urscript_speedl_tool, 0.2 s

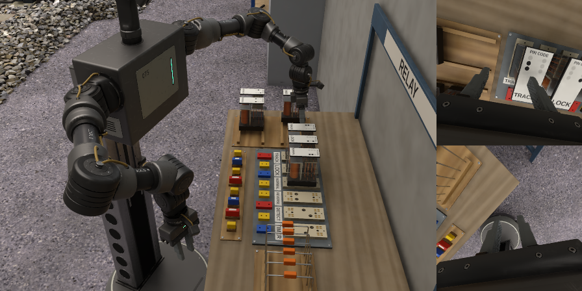R -122 989 828, 11 99 -10, -63 0 -78, 30. L 336 1048 1618, 11 99 -1, -8 0 -100, 71. Base. Camera 1255, -2 60 80, 100 3 0

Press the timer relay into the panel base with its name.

speedl(in_tool([0.000, 0.000, 0.000, 0.00, 0.00, 0.00]), a=5) # right
rq_move(186) # right
speedl(in_tool([-0.010, -0.240, -0.003, 0.00, 0.00, 0.00]), a=5) # left
rq_move(91) # left
set_base([0.000, 0.000, 0.00])
